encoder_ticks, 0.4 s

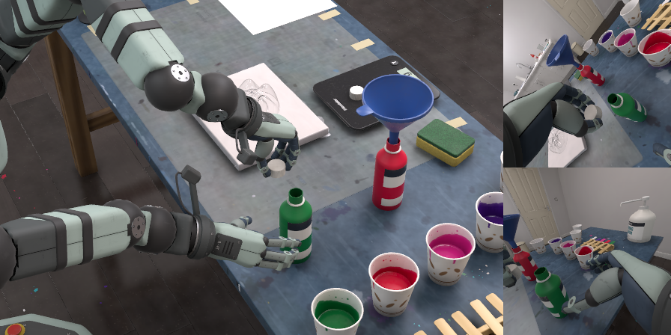R joints 113 19 54 102 17 34 23, 609 50 136, 29 78 -55, 94 -35 -1, 78, tips 13 -6 104, 17 85 106, 4 85 106, -10 85 102. L joints 136 -5 34 80 64 -24 27, 594 151 182, 0 0 -100, -68 -74 0, 21, tips 13 -21 104, 19 -55 105, 3 -54 105, -10 -49 102. Torso joints 654. Camera 849 -787 1104, -22 69 -69, 96 27 -3
3332,2268,2667,3204,2240,2440,2313,78,13,-6,104,17,85,106,4,85,106,-10,85,102,3598,1990,2435,2953,2777,1776,2357,21,13,-21,104,19,-55,105,3,-54,105,-10,-49,102,654

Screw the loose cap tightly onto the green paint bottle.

3310,2170,2713,3170,2387,2505,2437,79,12,-6,104,17,85,106,4,85,106,-10,85,102,3522,1920,2390,2795,2768,1729,2313,7,13,-36,100,17,-43,102,4,-49,103,-10,-49,102,654
